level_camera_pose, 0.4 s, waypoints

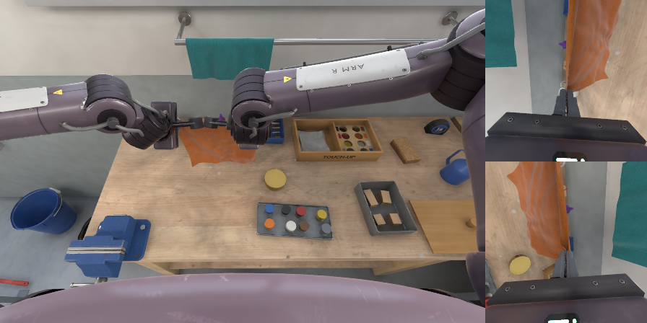R 16 460 433, 0 71 70, 1 -70 71, 2. L -185 459 433, 1 71 71, -1 71 -71, 2. Base. Head 0 56. Camera 738, 0 83 55, 100 0 0
R504615358500571570501430571002 L454615358501571571499571429002 B500500500 E500500

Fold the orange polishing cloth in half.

R504616359500571570501430571000 L453615359501571570499570429000
